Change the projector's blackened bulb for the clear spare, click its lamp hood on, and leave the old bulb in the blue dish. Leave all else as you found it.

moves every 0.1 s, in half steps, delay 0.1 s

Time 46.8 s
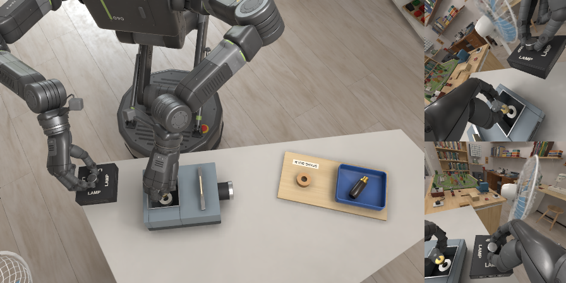C563 R419717344549585480471494404017t515529624i524561625m506560625r490543556l478542551e343691429 L460730344500600500532500595018t515470624i524437625m506437625r490456556l478458551e522668423

L499516504
hold
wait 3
L497500501t502483495i498510497
L495504503
L497508503
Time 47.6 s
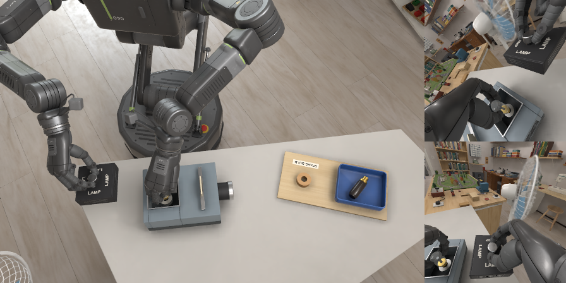C563 R419717344549585480471494404017t515529624i524561625m506560625r490543556l478542551e343691429 L460734344500600500532500595018t515470624i524437625m506437625r490456556l478458551e522669423

L497510503
L499512502
L499510504
L499506504
hold
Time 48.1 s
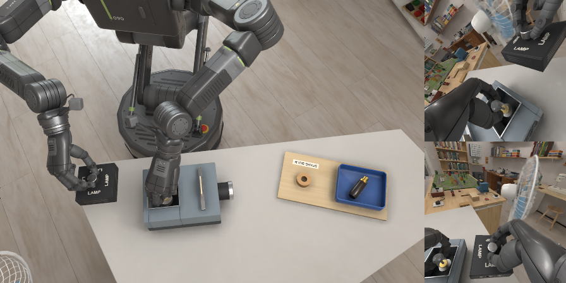C563 R419717344549585480471494404017t515529624i524561625m506560625r490543556l478542551e343691429 L460737344500600500532500595018t515470624i524437625m506437625r490456556l478458551e521670422

hold
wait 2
L498500501t501485496i498509497m500507498
L498504501t501489497i499507498m500505498e500512494
Lt500496499i500502499m500502499
L499500504t500501500i500499500m500499500
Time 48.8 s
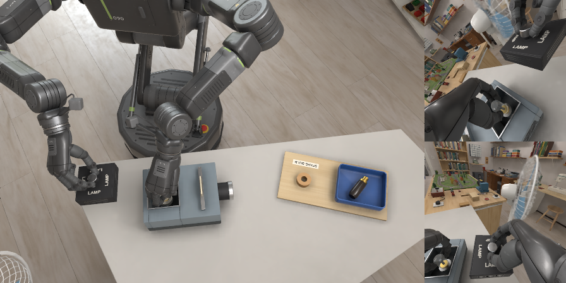C563 R419717344549585480471494404017t515529624i524561625m506560625r490543556l478542551e343691429 L459738344500600500532500595019t515471624i523437625m506437625r490456556l478458551e521671422

Lm500499500
Lt500502500i500498500m500498500
Lt500502500i500498500m500498500
Lt500503500i500497500m500497500
L499498502t500501500
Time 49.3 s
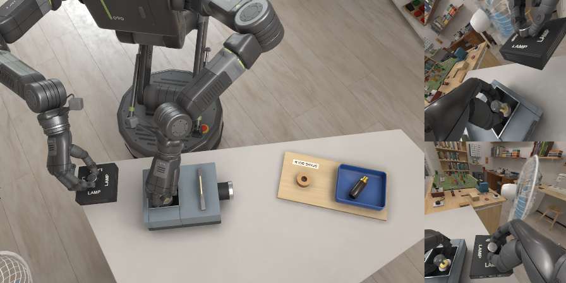C563 R419717344549585480471494404017t515529624i524561625m506560625r490543556l478542551e343691429 L459738344500600500532500595024t515473624i524434625m506434625r490456556l478458551e522671422

L499494502m500499500
L500480500r500501502l500501501
L500466500t500496500i500504500m500503500r500503510l501503509
L500458500t500494500i500506500m500505500r500503510
L499464502m500505500
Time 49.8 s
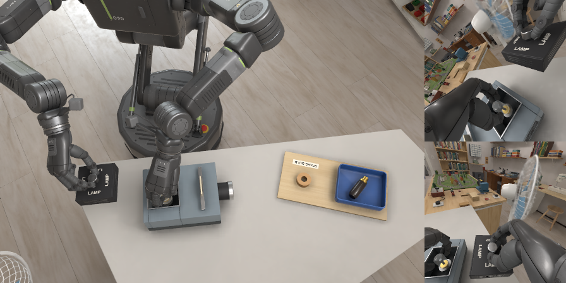C563 R419717344549585480471494404017t515529624i524561625m506560625r490543556l478542551e343691429 L460736344500600500532500595026t515474624i524433626m506433625r490458558l478460553e522670422

L499476502t500495500i500506500m500505500
L499492504t500495500i500506500m500505500
L499506504i500506500m500505500
L499516504t500495500i500506500m500505500
L499522502t500495500i500506500m500505500
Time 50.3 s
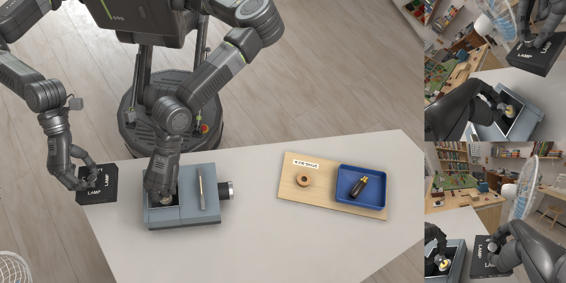C563 R419717344549585480471494404017t515529624i524561625m506560625r490543556l478542551e343691429 L460732344500600500532500595009t515466625i524442626m506441626r490460566l479461559e522669423

Ri498492498 L499526502t500495500i500506500m500505500
L499534504t500494500
L500542506t500497499m500503501
L500544506
L501540509t500498499
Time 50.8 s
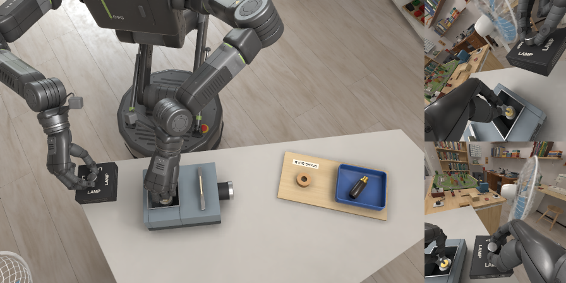C563 R419717344549585480471494404017t515529624i523561626m506561625r490543556l478542551e343691429 L460733343499600498532502595001t515463626i524449626m506446625r490460566l479461559e521669422

L501522509
L501502509t500498499i501491501m501497501
L501494509t500504499i500486499m501491501
L500488508t500512498i500482500m500483500
L500486508t500515499i499487498m500482500
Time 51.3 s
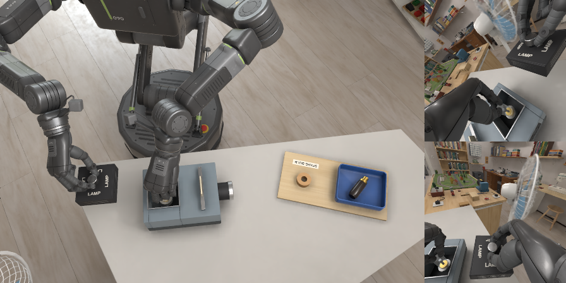C563 R419718343549585481471495404017t515529624i523561626m506561625r490543556l478542551e343691429 L460733343500600500532500595004t515464624i524444627m506444625r490460566l479461559e521669422

L498490506t500509500i500492499m500491500
L498508506t500502501m500499501
L499526504m500503500e500516492
L499536504m500503500e501520490
L499536504
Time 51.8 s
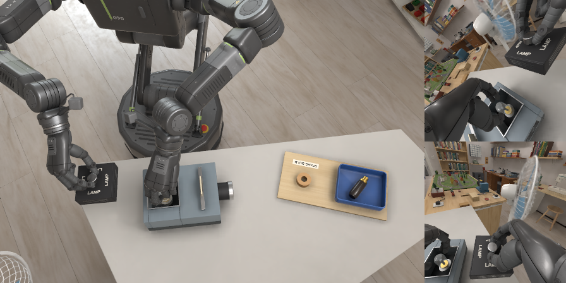C563 R419717344549585480471494404017t515529624i523561626m506561625r490543556l478542551e343691429 L460734344500600500532500595030t515475624i524431625m506430626r490460566l479461559e522669423

L499520504
hold
hold
Lt500497500i500502500m500503500
Lt500495500i500504500m500505500
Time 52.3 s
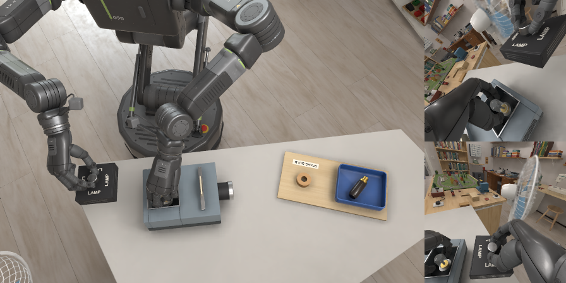C563 R419717344549585480471494404017t515529624i523562626m506561625r490543556l478542551e343691429 L460739344500600500532500595028t515475625i524431625m507432625r490460566l479461559e522671422

Lt500495500m500505500
Lt500495500i500504500m500499500
Lt500495500i500499500m500499499
Lt500497499i499501500m500504499
Lt501494498i499504499m500507498r500500498l500499498
Lt501494498i499506499m499508498r500500497l501500497
hold
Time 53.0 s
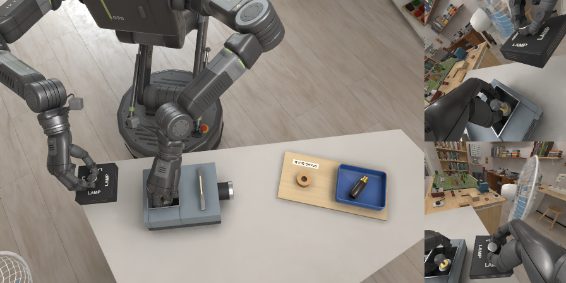C563 R419717344549585480471494404017t515529624i523561626m506561625r490543556l478542551e343691429 L460739344500600500532500595021t515469624i524433626m507433626r490460566l479461559e522671422

L499494504t501492498r500500497l501500497
L499492504m500506498r500500497
L499490504t501491497l500500498
Lt501490497i499505498m500507498r500500497l500500498
L499492504i499506498l500500498
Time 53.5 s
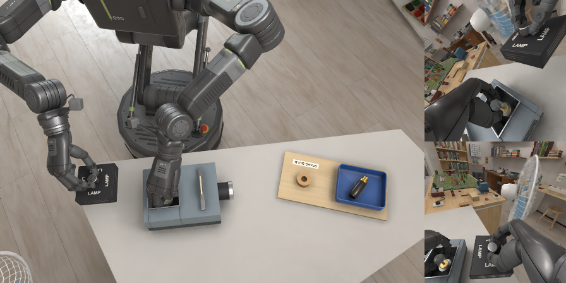C563 R419717344549585480471494404017t515529624i523561626m506561625r490543556l478542551e343691429 L460739344500600500532500595020t515469624i524434626m506434626r490460561l479461555e522671422

Lr500499497l500499498
Lt500491497l500499498
hold
Lr500499498l500499499
hold
Rt501515496i499491497
Lt500495499i500503500m500504499
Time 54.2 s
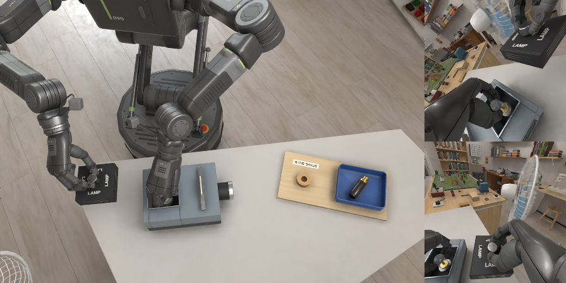C563 R419717344549585480471494404017t515529624i523561626m506561625r490543556l478542551e343691430 L460739344500600500532500595019t515468624i524434625m506434626r490458556l478459551e522671422

Lt500500501i500501500m500501500r500501501
Lt500501500i500499500m500499500
Lt500502500i500498500m500498500r500500501
Lt500502499i500498499m500498499
Lt500503500i500497500m500497500
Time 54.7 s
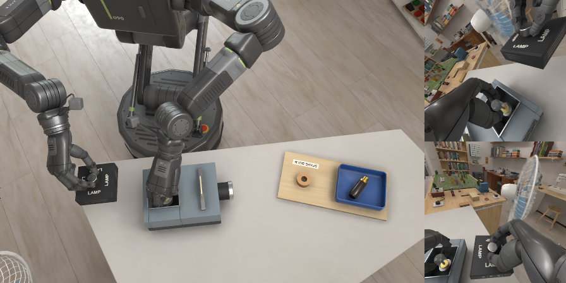C563 R419717344549585480471494404017t514529624i524561626m506561625r490543556l478542551e343691429 L460738344500600500532500595023t515470624i524432626m506432627r491459557l478459551e522671422

Lm500498500
Lt500503500r500500501l500501501
L499484502t500503500i500501500m500500499r500502503l500500503
L499460502m500501499r500501506l500501503
L505440506499498504500t500505500i500498500m500498499
L514434509498492508500r500500503l501501505
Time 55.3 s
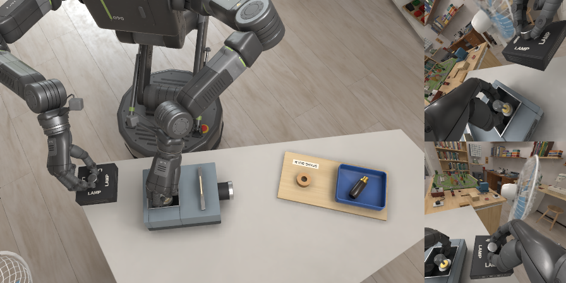C563 R419717344549585480471494404017t514529624i524561626m506561625r490543556l478542551e343691429 L460735344500600500532500595029t515475624i524431626m506430626r491460560l478459554e522670423

L527442513498486514500t500506500i500495500m500495500r500500502
L537448516498480520500t500509500i500491500m500491500r500500502
R512498502 L547452519499474525500t500514500i500486500m500487500l500500502
R535496502 L549452519499474525500t500515500i500485500m500486500r499500502e553510539
R562496502499498502500 L549450519499474525500
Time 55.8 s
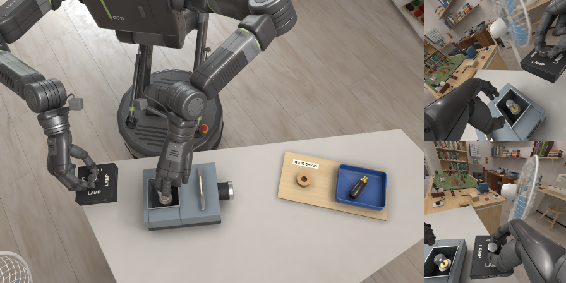C563 R419717344549585480471494404017t514529624i524561626m506561625r490543556l478542551e343691429 L467722347486599498519505598050t515485624i524421626m506420625r491460565l479461559e531667431

R582494500499498504500 L550452520498474527500
R594494500499498504500 L550456522496472526500
R598494501 L552466522496472526500
R596498500499498502500 L556474523499472525500
R590500500499498502500 L559484525499474525500
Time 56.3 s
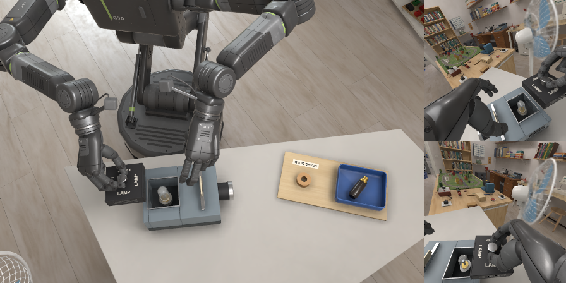C563 R440717344548586481473494404017t514529624i524561626m506561625r490543556l478542551e360689425 L479711351466593489494509599070t515496624i524411626m506411625r490460566l479461560e544670443

R579504501499498502500 L561490525499474525500
R564502503499498502500 L563496528498474527500
R539502502499500502500 L563500528498474527500
L563500528496474526500
L561500527497474524500
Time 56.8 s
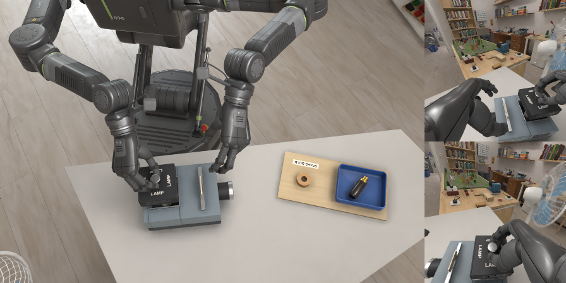C563 R458718343546587482475493404017t514529624i524561626m506561625r490543556l478542551e378689424 L494709357449583478469507595070t515496624i524411626m506411625r490460566l479461560e556682455

R495496503 L559500526499474523500
L550500522498478520500
L541498517499484516500
L524498511499490510500
L508496507
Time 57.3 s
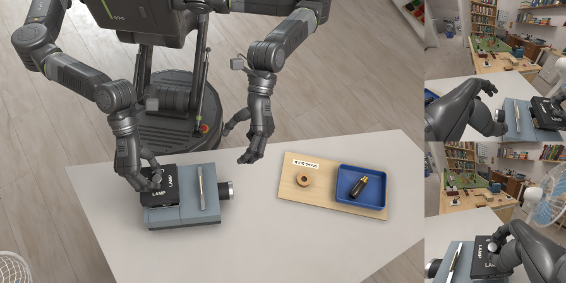C563 R458718343546587482474493404017t514529624i524561626m506561625r490543556l478542551e379689424 L508709361440572465450501587070t515496624i524411626m506411625r490460566l479461560e562697466

hold
hold
hold
R494512506497502495500
R488526511495502490500
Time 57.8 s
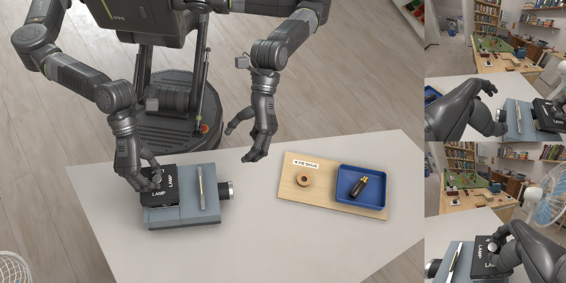C563 R458718343546587482474493404017t514529624i524561626m506561625r490543556l478542551e379689424 L509709362439571464448500586070t515496624i524411626m506411625r490460566l479461560e563699467

R484534512493504488500
R486528510495502490500
R493524508
R498518506499500498500
R504508499t503515496m500496499
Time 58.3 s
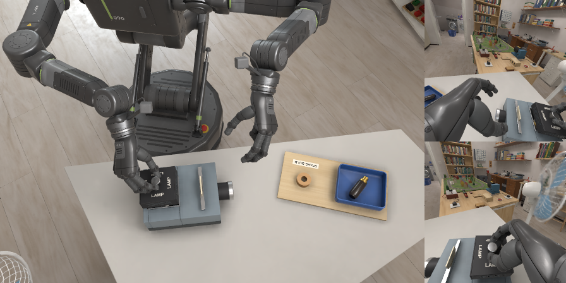C563 R456726345552582478472492404017t514529624i524561626m506561625r490543556l478542551e371694423 L509709362440571464449500586070t515496624i524411626m506411625r490460566l479461560e563699467

R508502494
R511500491503500505500
R511502493508500509500
R507502496509500511500
R504502499507500511500
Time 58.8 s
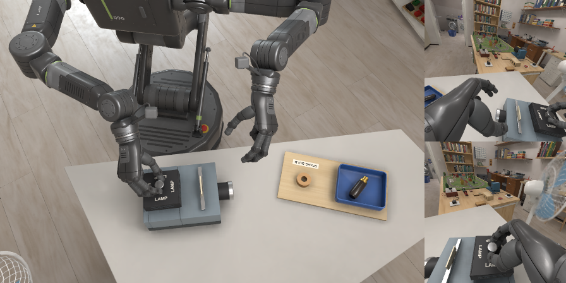C563 R458728343550584479472493404017t515529624i524561626m507561626r490543556l478542551e376694423 L509709362439571464448500586070t515496624i524411626m506411625r490460566l479461560e563699467

R499502502
R497502503501500502500
hold
hold
hold
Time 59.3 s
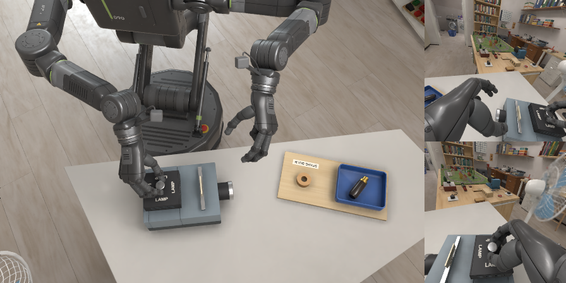C563 R459728343546587482473495404017t515529624i524561626m507561626r490543556l478542551e379694423 L509709362439571464448500586070t515496624i524411626m506411625r490460566l479461560e563699467

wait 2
R497514503t502517495i498490496m499494498
R497526503
R497536503
R499546502t502516495i499491497m499491496
R499546502506502502500
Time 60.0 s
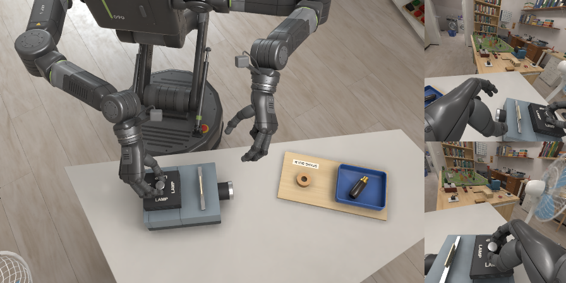C563 R459729343547586481473493404017t515529624i524561625m507561625r490543556l478542551e378694423 L509709363439571463448500586070t515496624i524411626m506411625r490460566l479461560e563698467

R497542501
R497526501
R497510501
R497500501
R497494501
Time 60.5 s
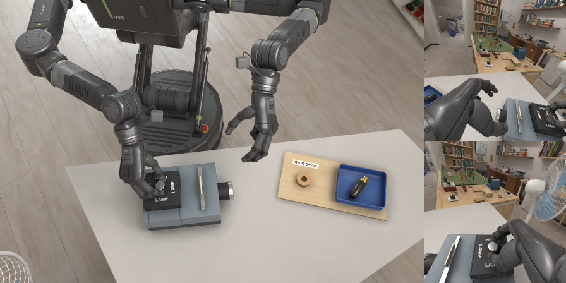C563 R459729343546587482472494404017t515529624i524561625m507561624r490543556l478542551e379694423 L509709362439571464448500586070t515496624i524411626m506411625r490460566l479461560e563699467

R497490503
R497488503
hold
hold
hold
hold
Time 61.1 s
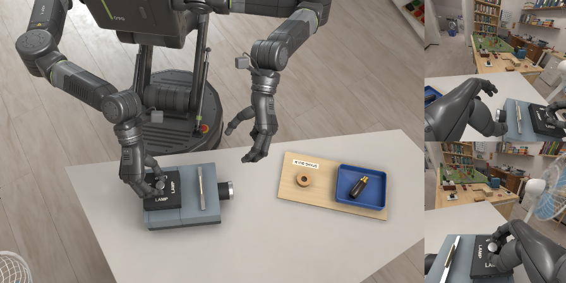C563 R459729343545588483472496404016t514529624i524561625m506560625r490543556l478542551e379693423 L509709362439571464448500586070t515496624i524411626m506411625r490460566l479461560e563699467

L499498504
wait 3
Rt502509498i499496499m500496499
Rt501500500i500499500m500500501
Rt500499500i500501500m500501500
Rt500499500i500502500m500502500
Rt500498500i500502500m500502499
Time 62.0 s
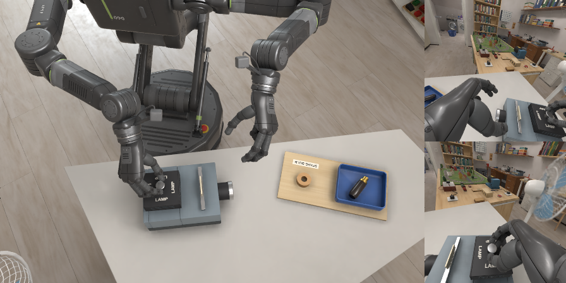C563 R458727343546587482472495404019t514527624i524562626m506561626r490543556l478542551e379693423 L509709362439571464448500586070t515496624i524411626m506411625r490460566l479461560e563699467

Rt500497500i500503500m500503500
Rt501496500i500506500m500507500r500498504l500499503
Rt501498500r500499504
Rr500498507l501498506
hold
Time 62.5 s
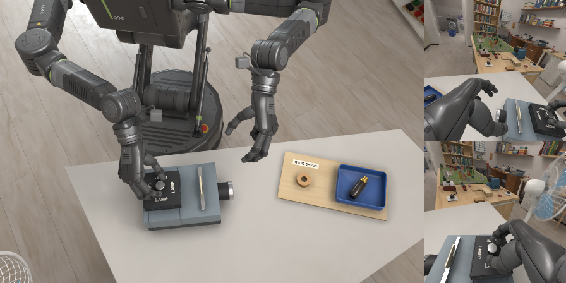C563 R458728343545587483472496404030t514524624i524568625m506568625r490542559l478541553e379693423 L509709362439571464448500586070t515496624i524411626m506411625r490460566l479461560e563699467

R494488505499500498500t501496500i499505500m500505500r500500504l500500503
R488468505498500493500t501490500i499511500m500511500r500500502l500500502
R475448507498500487500t500485500i500516500m500515500r500500502
R464444510498500485500t500486500i500514500m500514500l501499502
R446446511497500482500l501500501
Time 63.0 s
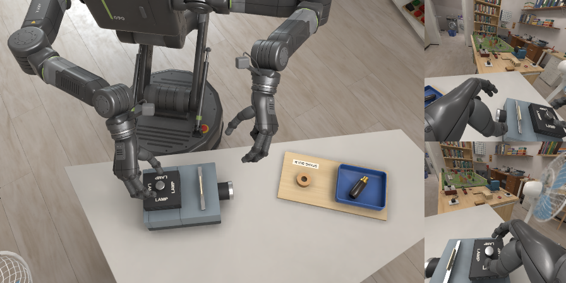C563 R456721344550584482472496404053t515513624i524581626m506581626r490541565l478539558e375691423 L509709362439571464449500586070t515496624i524411626m506411625r490460566l479461560e563699467

R431448512498500480500r500499501l501500501
R421450511498500479500
R421452511498500479500
R432460510497500482500
R446468511498500487500
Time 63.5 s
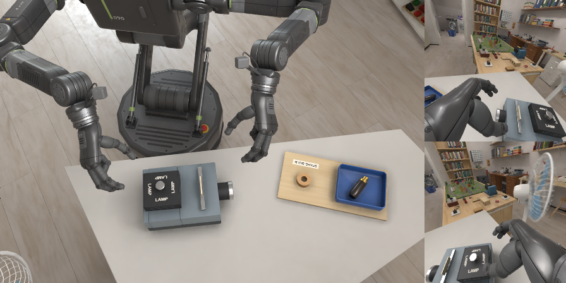C563 R439709346564574480471499404066t515506624i524587626m506587625r490540566l479539559e355690426 L509709362439571464449500586070t515496624i524411626m506411625r490460566l479461560e563699467

R468480509499498491500
hold
hold
R499498502
hold
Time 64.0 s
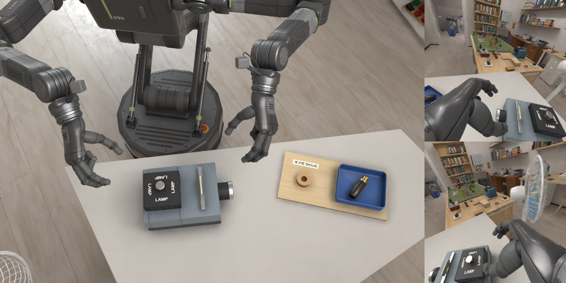C563 R434706347568571480472500404066t515506624i524587626m506587625r490540566l479539559e347691428 L509709362439571464448500586070t515496624i524411626m506411625r490460566l479461560e563699467

hold
hold
hold
hold
hold
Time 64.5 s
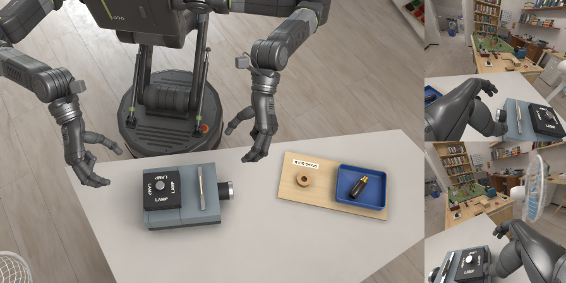C563 R434706347568571480472500404066t515506624i524587626m506587625r490540566l479539559e346691428 L509709362439571464448500586070t515496624i524411626m506411625r490460566l479461560e563699467

hold
hold
hold
hold
hold
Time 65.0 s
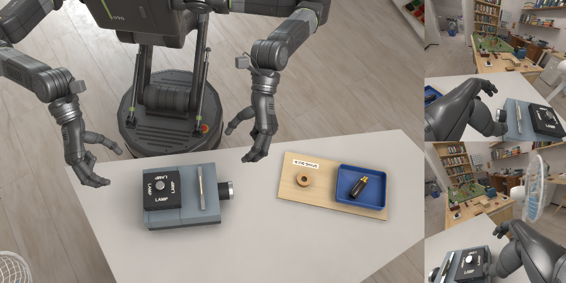C563 R434706347568571480472500404066t515506624i524587626m506587625r490540566l479539559e346691428 L509709362439571464448500586070t515496624i524411626m506411625r490460566l479461560e563699467

done
